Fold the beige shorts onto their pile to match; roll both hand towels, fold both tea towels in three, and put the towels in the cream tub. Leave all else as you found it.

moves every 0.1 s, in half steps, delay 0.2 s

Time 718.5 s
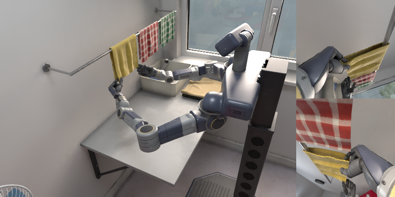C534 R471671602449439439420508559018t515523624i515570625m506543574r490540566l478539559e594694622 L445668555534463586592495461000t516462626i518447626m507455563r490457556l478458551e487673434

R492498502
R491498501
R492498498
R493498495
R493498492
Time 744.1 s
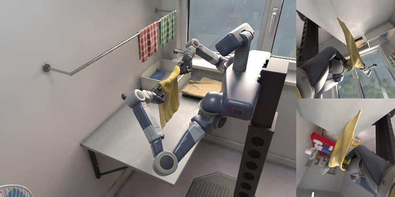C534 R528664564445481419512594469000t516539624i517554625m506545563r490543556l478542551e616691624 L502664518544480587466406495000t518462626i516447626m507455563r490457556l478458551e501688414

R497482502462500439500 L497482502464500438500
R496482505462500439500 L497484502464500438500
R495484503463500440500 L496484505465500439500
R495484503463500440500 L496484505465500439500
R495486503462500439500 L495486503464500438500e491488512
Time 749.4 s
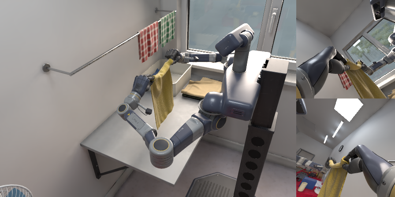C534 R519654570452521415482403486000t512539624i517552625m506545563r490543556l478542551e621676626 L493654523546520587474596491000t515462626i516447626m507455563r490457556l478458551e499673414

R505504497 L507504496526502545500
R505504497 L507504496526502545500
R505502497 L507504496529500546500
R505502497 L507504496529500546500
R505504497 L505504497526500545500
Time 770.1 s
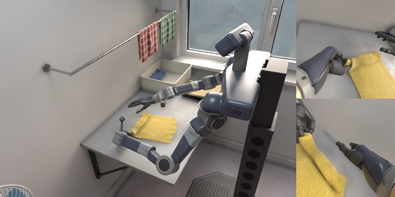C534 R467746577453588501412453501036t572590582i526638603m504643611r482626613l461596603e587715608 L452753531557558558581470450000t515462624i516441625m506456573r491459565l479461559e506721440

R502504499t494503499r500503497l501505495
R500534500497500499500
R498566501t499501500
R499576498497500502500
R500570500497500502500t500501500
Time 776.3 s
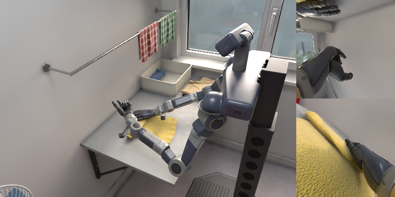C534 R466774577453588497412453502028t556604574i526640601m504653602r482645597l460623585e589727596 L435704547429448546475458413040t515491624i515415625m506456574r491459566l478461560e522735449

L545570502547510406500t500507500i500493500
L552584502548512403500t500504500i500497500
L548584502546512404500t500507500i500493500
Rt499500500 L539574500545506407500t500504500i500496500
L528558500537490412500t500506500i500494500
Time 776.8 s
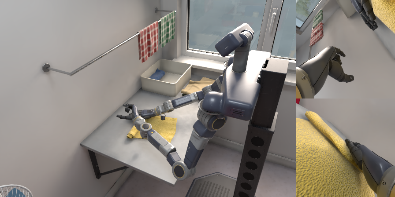C534 R466773577453588497412453502028t556604574i526640601m504653602r482645597l460623585e589727596 L444723548408505538464526410053t515499625i515407625m506456574r491459566l478461560e526736443

L517544502523474415500
L512538500514466416500t500506499i500495499
L509536499512464417500
L504530500512464417500t500505499i500495499
Rt501500500 L502522499510466422500
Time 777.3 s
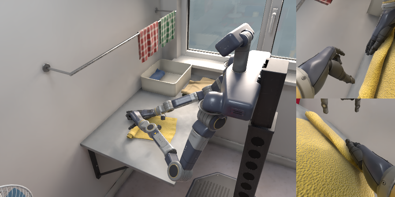C534 R466773577453588497412453502028t555604574i526640601m504653602r482645597l460623585e589727596 L451741549432563537519564426064t515507624i515400625m506456574r491459566l478461560e517728436

L502510499507480452500
L503502498503494485500e487488505
hold
L502498499
hold
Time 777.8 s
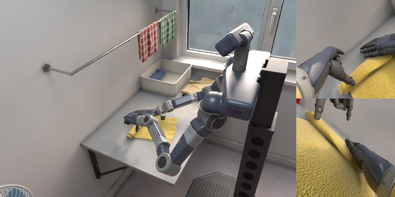C534 R466774577453588497412453502028t556604574i526641601m504653602r482645597l460623585e589727596 L453747548466588532566547441072t515512623i515395624m506456574r491459566l478461560e506721439

L501498502500500500500
Lt506497501i501497499m500500501
L502498499t534476502i503490496m499501515r499501506l501501501
Lt557446489i507475486m497471546r498494531l500501514
Lt552420469i509468478m497419544r494454552l493478540
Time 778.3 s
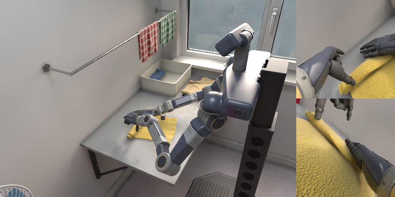C534 R466774577453588497412453502028t556604574i526641601m504653602r482645597l460623585e589727596 L453747548466588532565547441071t519510624i515393623m506456575r490459567l478461560e506721440

Lt515413454i509471476m499399513r491402528l481436537
Lt486435462m501425485r493408502l481419508
Li502495494m501468482r500447482l486443488
Lt486487493m500489491r502487489l496475484
Lt492495498i500500499m500494495r501494493l500492493
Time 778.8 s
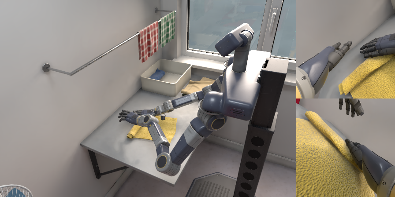C534 R466774577453588497412453502028t556604574i526641601m504653602r482645597l460623585e589727596 L453747548466588532565547441033t567404578i527356597m504356610r481366608l461392597e506721439

L502516499500498500500i500500499m500495495r500494494l501496496
L501548497502496499500i500500499
L501568497503494498500
L498566497502494499500i501496495
L501556497502494499500t501501500e529526513
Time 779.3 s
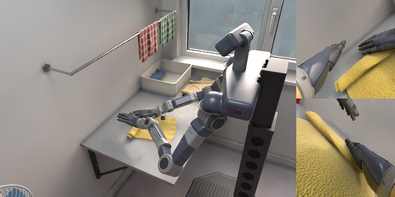C534 R466774577453588497412453502028t556604574i526641601m504653602r482645597l460623585e589727596 L452754548465588532567547443027t556396574i526361603m504347602r483355598l460377585e509724440

L501546497503494498500
L501536497502496499500t500500499
L502528499t500499500
L502522499i500497496
L502518499
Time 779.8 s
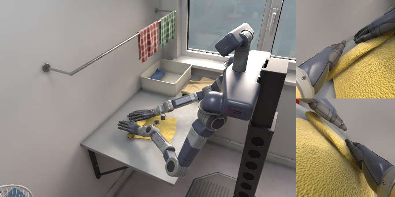C534 R466773577453588497412453502028t556604574i526641601m504653602r482645597l460623585e589727596 L452768547465588532570547446029t556396574i527360601m504346602r483355598l460377585e518731444

L502514499t497499500
L503508501t495498500
L502504499t499500500
Rt499499500 Lt502501500
hold
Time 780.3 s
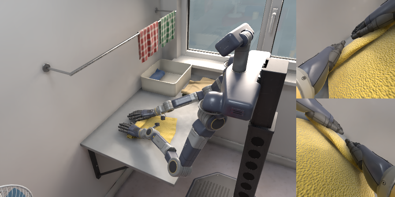C534 R466773577453588497412453502028t556604574i526641601m504653602r482645597l460623585e589727596 L452772548465588532570547446027t553395574i526360601m504346602r483355598l460377585e520733445

hold
Rt499500500
Rt500501500
L500498500
hold
hold
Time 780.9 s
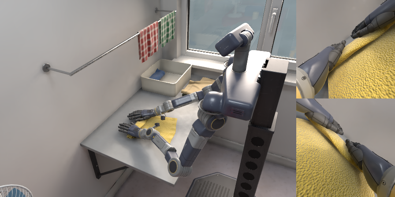C534 R466774577453588497412453502028t554603574i526641601m504653602r482645597l460623585e589727596 L452772547465588532570547446028t555396574i526360601m504346602r483355598l460377585e521733445

hold
R510496497498500501500 L512498493503500501500
R517492490496500505500 L525496490504500500500
R521492488t501500500 L529494490504500500500
R519494489497500502500 L526494489504500500500
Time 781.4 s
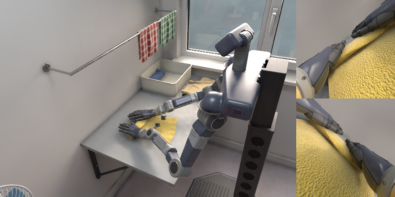C534 R468773577453588497412453503028t555604574i526641601m504653602r482645597l460623585e589727596 L454772547465588533570548447028t555396574i526359601m504346602r483355598l460377585e522734445

R517496490 L526496489
R520498491498500501500 L526498489502500499500e522506490
R520496491t501500500 L528498488e522506490
R520496491498500501500 L528496488502500499500e526508489
R520496491 L528498488e527508491
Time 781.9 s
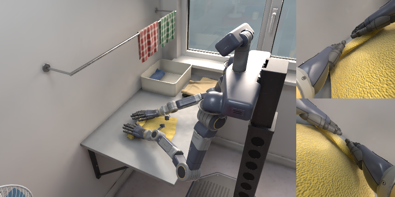C534 R473772574451587494413451504028t556604574i526641601m504653602r482645597l460623585e596730594 L461771544465587535571549449028t556396574i526359601m504346602r483355598l460377585e530737442

R519496489498500501500t499500500e515502498 L526498489503500501500e526506492
R519498489498500501500t498501500 L526498489
R518498492 L525498490
R511498496t499500500 L518498494
R503498498
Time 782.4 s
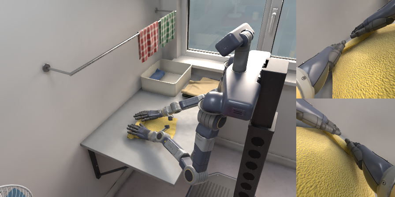C534 R478771571450586493414450505028t557604574i526641601m504653602r482645597l460623585e601732593 L468771541465586537570550450028t556396574i526359601m504346602r483355598l460377585e539739439

hold
hold
hold
Rt499501500
R495496503 L490496503
R482494508 L472496512
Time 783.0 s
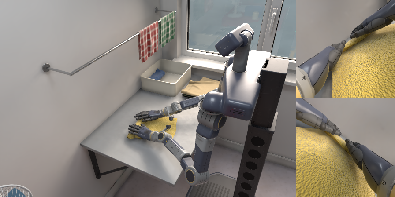C534 R478771571450586493413450505028t556603574i526641601m504653602r482645597l460623585e602733593 L469771541465586537571550450028t556396574i526359601m504346602r483355598l460377585e540739438

R475496512 L462496515499500498500
R474496511499500498500t501499500 L462496515
R478494510 L466496513
R483496507t500499500 L474496511
R487500505500500500500t500501500 L480498509500500500500
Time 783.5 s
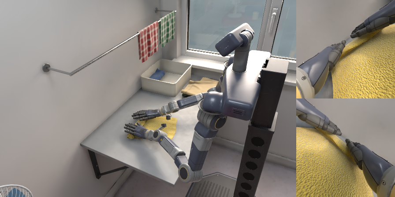C534 R473771573451587493413451505028t555604574i526641601m504653602r482645597l460623585e597730595 L462770544467587536571549449028t556396574i526359600m504346602r483355598l460377585e532738441

R490504506499500498500 L483504507499500498500
R491508505501500497500 L486510504
R492516502 L490516503499500498500
R497514502 L494514501
R500506500500500500500 L500506500
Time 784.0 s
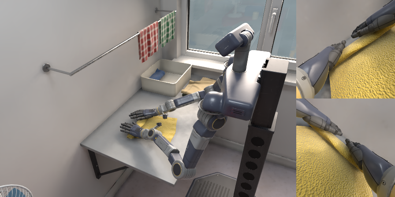C534 R469772575452588493412452505028t556604574i526641600m504653602r482645597l460623585e592727597 L456771547467588536572548449028t556396574i526359600m504346602r483355598l460377585e525735444

R506500499 L507500496
R513498495t500500501 L515498494
R518498492 L520498491
R518496492 L522498490
R518496492t497501500 L522498490
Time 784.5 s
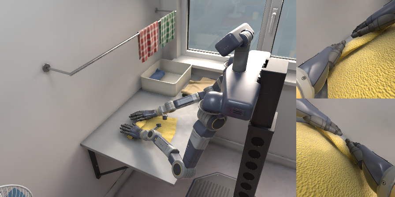C534 R470774575452588493412453505028t556604574i526641600m504653602r482645597l460623585e592728596 L456773546468588535572547449029t556396574i526359600m504346602r483355598l460377585e526736444

R518498492t496501500 L523498491
R518500492t498501500 L522498490
R518498492t502499500 L522498490e515502489
R518498492 L522498490
R518498492 L522498490
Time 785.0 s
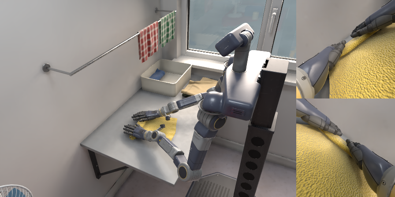C534 R474773573452588493412453505027t553605574i526641600m504653602r482645597l460623585e597730595 L462773544468588535572547449029t556396574i526359600m504346602r483355598l460377585e533738442

R518498492 L523498491
R518498492 L523498491
R515498494 L517498493
hold
L503500498
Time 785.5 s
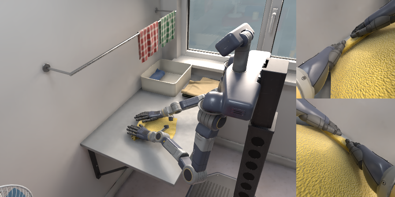C534 R479773571452588493412453505028t556604574i526641600m504653602r482645597l460623585e602732593 L468773541468588535572547449029t556396574i526359600m504346602r483355598l460377585e538739439

hold
hold
hold
R509498495 L509498495
R515496494 L517498493
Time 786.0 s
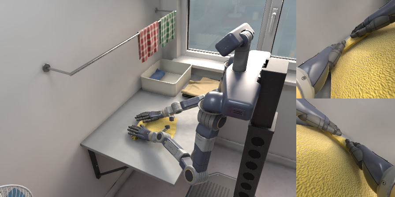C534 R480773570452588493412453505028t556604574i526641600m504653602r482645597l460623585e603733593 L469773541468588535572547449029t556396574i526359600m504346602r483355598l460377585e539739439

R517496493 L520496491
R517498493 L521496492
R517498493i501503496 L521498492
R515498494i501504495 L521498492
R515498494 L520498491
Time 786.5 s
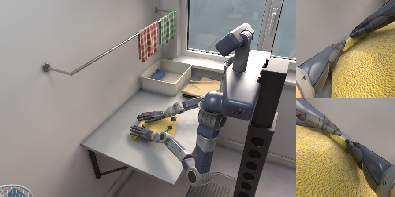C534 R484772569452588493412452505028t556604574i526641600m504653602r482645597l460623585e606734592 L473772539468588535572547449029t556396574i526359600m504346602r483355598l460377585e542739437

R514498492 L518498492
R509498495i500502498 L513498495
R503498498i500502498
Ri500502497e497494511
Li500500499
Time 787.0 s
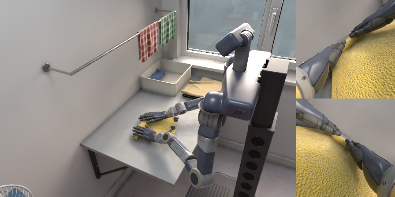C534 R486772568452588493412453505030t556604574i527644597m504653602r482645597l460623585e609735590 L477772538468588535572547449029t556396574i526359600m504346602r483355598l460377585e545739434

hold
Ri500502498 Li500500499
Li501496495
hold
Li501495494 B499499501
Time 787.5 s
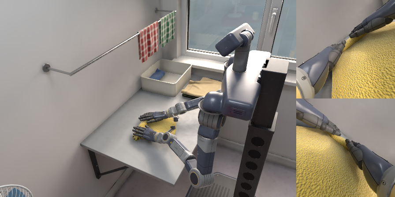C534 R486772568452588493412453505030t556604574i527644597m504653602r482645597l460623585e609734591 L477772538468588535572547449028t556396574i526361603m504346602r483355598l460377585e544739434

B498499501
Ri500499500 B497498501
Li500500499 B496497502
Ri500499501 B495497503
B495496503
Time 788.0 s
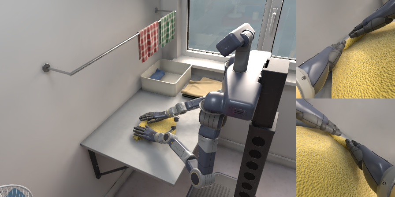C534 R487772567452588493412453505030t556604574i527644596m504653602r482645597l460623585e610734591 L478772537468588535572547449029t556396574i527358599m504346602r483355598l460377585e545739434

Li500500499 B494495503
Li500496495 B493495504
Li500495493 B493495504
Li500494492 B492495504
Li501496494 B492494504
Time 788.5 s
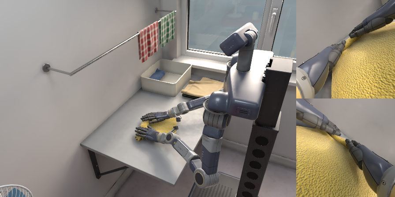C534 R490772566453588492412453503030t556604574i527644596m504653602r482645597l460623585e612734592 L482772536467588535573547450028t556396574i526360602m504346602r483355598l460377585e550739434

Li500500499 B492494505
B492494505
B491494505
Li500500499 B492494504
Li501495494 B492495504
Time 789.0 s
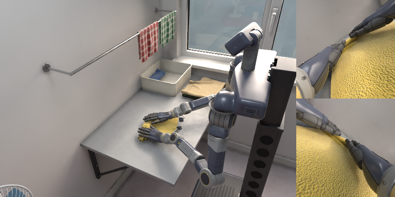C534 R495772565453588491412453502030t556604574i527644596m504653602r482645597l460623585e616734593 L486772535467588534574547451028t556396574i526360602m504346602r483355598l460377585e557739433

Li501494492 B492495504
Li501494492 B493495504
Li500499498 B494495504
Li500499498 B494496503
Li500500499 B495496503
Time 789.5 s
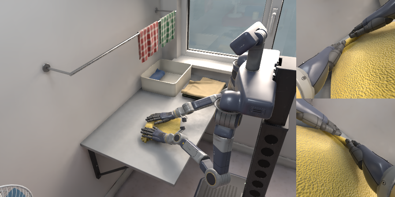C534 R499772564453588491412453500030t556604574i527644596m504653602r482645597l460623585e620734594 L491772533466588534574547452029t556396574i527358599m504346602r483355598l460377585e563739433

Li500500499 B496497502
B497498502
Li501496495
Li501495493 B499499501
Li501495493 B498498501
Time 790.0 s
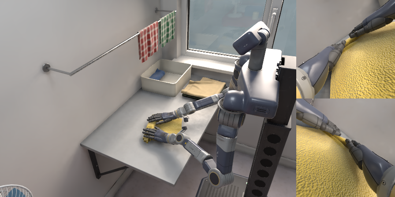C534 R501772563453588490412453500030t556604574i527644596m504653602r482645597l460623585e622734594 L494772533466588533575547453028t556396574i526361602m504346602r483355598l460377585e567739433

Li500497496 B495496503
Li500500499 B492495504
B494496503
Li500500499
Li500496495
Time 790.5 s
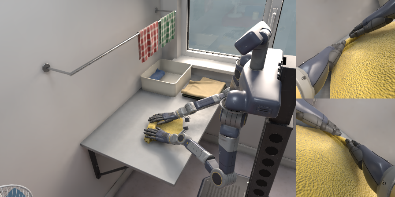C534 R504772563453588490412453499030t556604574i527644596m504653602r482645597l460623585e624734595 L496772532466588533575547454028t556396574i526360601m504346602r483355598l460377585e570739433

Li500496495
Li500496494
R503496498500500500500 Li501496495
hold
Li500498497
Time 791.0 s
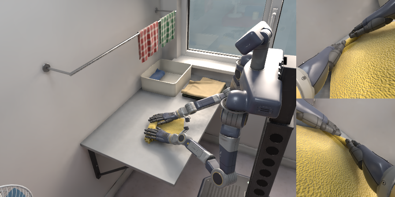C534 R503772563453588490412453499030t556604574i527644596m504653602r482645597l460623585e624734595 L496772532466588533575547454029t556396574i526359600m504346602r483355598l460377585e571739433

Li500500499
hold
Li500500499
Li500500499
R508494498 L508496498i500496495
R518490494 L516492495i501495493
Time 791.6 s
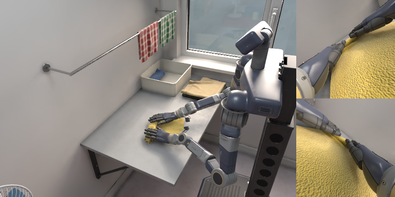C534 R504772563453588490412453499030t556604574i527644596m504653602r482645597l460623585e624734595 L496772532466588533575547454028t556396574i526360602m504346602r483355598l460377585e571739433

R522488494 L519490493i501494492
R521490492 L519490493i501496495
R521492492 L520490495i500498497
R521492492 L519492493i500500499e494492485
R522492494500498500500 L519494493e490490483
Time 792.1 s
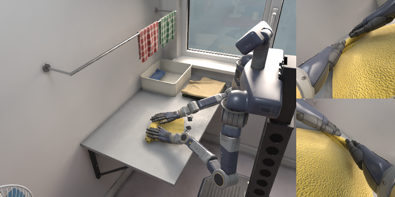C534 R507770561453588490412453499030t556604574i527644596m504653602r482645597l460623585e628734594 L500770531465588533575547454029t556396574i527358599m504346602r483355598l460377585e572738431

R520494495 L520496495i500500499e489492485
R520496495 L520496495i500496495e490492487
R521498492 L519498496i500496495e490490487
R522500494 L519500493e490490487
R520498495 L519500493e490492487
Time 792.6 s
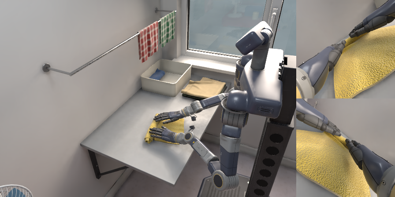C534 R513768560453588489412453498030t556604574i527644596m504653602r482645597l460623585e633734594 L505769530465588533575547454028t556396574i526361602m504346602r483355598l460377585e570736426

R513498495 L511500496e493494492
hold
R502500499
L502498499
hold
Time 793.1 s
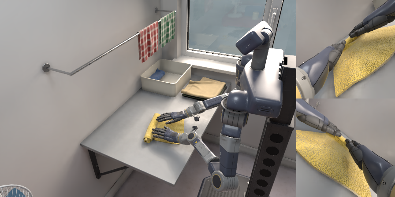C534 R517768559453588489412453498030t556604574i527644597m504653602r482645597l460623585e637734593 L508769529465588533575547454028t556396574i526360601m504346602r483355598l460377585e568734424

hold
hold
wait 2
R517480525500504504500 L516496479489516493500
R530464547501506509500 L531490459479532487500
R530462552500506512500 L530484452477536484500
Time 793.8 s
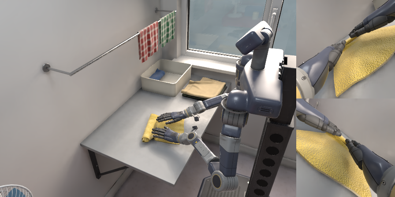C534 R517768559453588489412453498030t556604574i527644597m504653602r482645597l460623585e637734593 L508769529466588533575547454028t556396574i526360601m504346602r483355598l460377585e568734424

R523468544500506512500 L519482457476536482500
R513476534501506509500 L506480462476538482500
R503482521499506510500 L493476465480534482500e387344492
R494488513493504508500 L477466460496510477500e448380482
R485494506487504505500 L463458452513484474500e499410466
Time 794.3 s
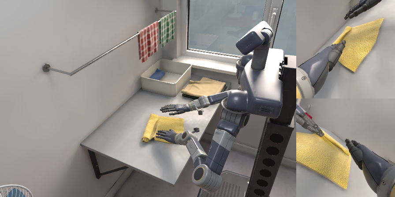C534 R523759571444583492417444503030t556604574i527644597m504653602r482645597l460623585e648730595 L515765517489597520560522423028t556396574i526360601m504346602r483355598l460377585e540705409

R476496502483502503500 L451452447521474472500e507404468
R468496500483502503500 L445452449522474471500e493382488
R466498506484502505500 L446460462522474471500e484392509
R470498513483502503500 L453470479522474474500e486424515
R478494522486504487500 L465486495525472483500e510510490
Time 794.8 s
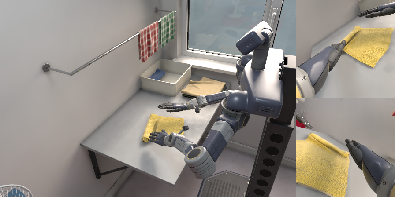C534 R517757573440578484420441513030t556604574i527644597m504653602r482645597l460623585e645732595 L504754504510595530570515430028t556396574i526359601m504346602r483355598l460377585e534673403

R485492534488504472500 L477496509527470491500e543590463
R490488543490504467500 L480500514528468493500e564632463
R491486549492506466500 L477502516528468493500e571642479
R489484548492506466500 L476502519527470494500e574642501
R484486540490504467500 L474500522522472494500e560624520
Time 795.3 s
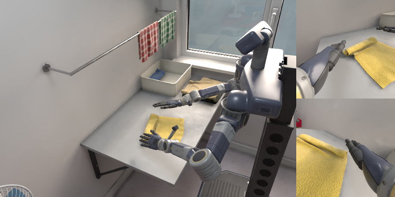C534 R511757580453585476412458522030t556604574i527644597m504653602r482645597l460623585e633720611 L495750505512582556588517456028t556396574i526359601m504346602r483355598l460377585e540681399

R473482525486500476500 L469496530502486487500e488546530
R465480511481498483500 L464492534484500480500e409456534
R458474499479498487500e434430510 L461486544475508477500e375406547
R450468490478498490500 L456480548474508476500e378394568
R443464478478498490500 L455472554474508476500e395404586
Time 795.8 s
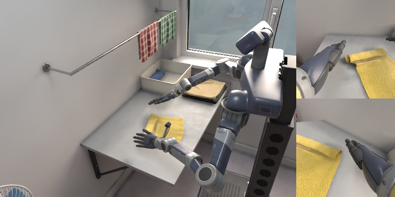C534 R505753588477591466405486527030t556604574i527644597m504653602r482645597l460623585e614691626 L486749512511576564596509474028t556396574i526359601m504346602r483355598l460377585e542698404

R443462469478498490500 L459470554476508479500e420434590
R465476476485498495500 L479480535486506487500
L494492510
L502496499
hold
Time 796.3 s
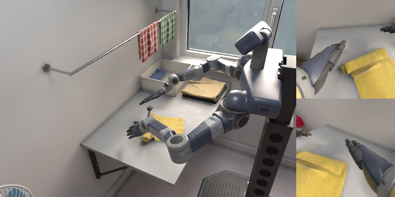C534 R491744582486585449403500526030t556604574i527644597m504653602r482645597l460623585e598686623 L475744524532583545593483467028t556396574i526359601m504346602r483355598l460377585e517678423

hold
Lt510508505i498502502m500507507r500501501
R502498499 Lt522533521i494513512m499545524r501525518l501508507
Lt514562538i491526519m500591509r503570520l506541519
Lt480585544i492528517m502595470r506596485l515575502
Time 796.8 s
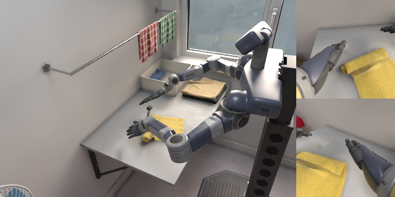C534 R491744582486585449404500526030t556604574i527644597m504653602r482645597l460623585e599686623 L475744524531583545593483467029t558398575i526360601m504348603r483356598l460377585e517678423

Lt442585529i495522511m503561450r506575451l517571469
Lt450556512r503533451l505541459
Lt467529499r501505476l506509471
Lt487510497m500500496r501500493l504500491
Ll502500496
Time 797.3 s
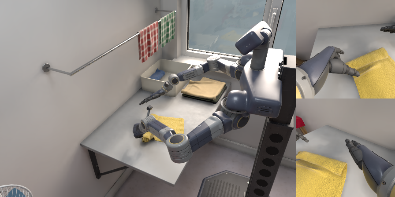C534 R492744582486585449404500526030t556604574i527644597m504653602r482645597l460623585e599686623 L475744524531583546593483467062t528502626i515394623m506456578r489460573l475462570e517678423

Lm500500499r500500499
Rt501500500i500499501 Lt499501500
Rt514488507i497493508m500488511r500496504l500500501
Rt522462524i493482517m499446524r501472519l501491508
Rt508432540i490470522m500405502r505421515l508449519
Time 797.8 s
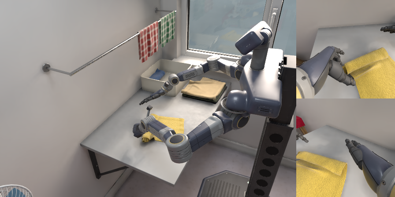C534 R491744582486585449404500526030t556604574i527644597m504653602r482645597l460623585e599686623 L475744524531583546593483467072t515512623i515395624m506456574r490460566l479461559e517678423

Rt471413543i492471518m502409461r507403477l517421495
Rt441420526i495479511r506431450l516432467
Rt453450509r503475455l518470458
Rt472475498r501497481
Rt490491497m500500495l500499494
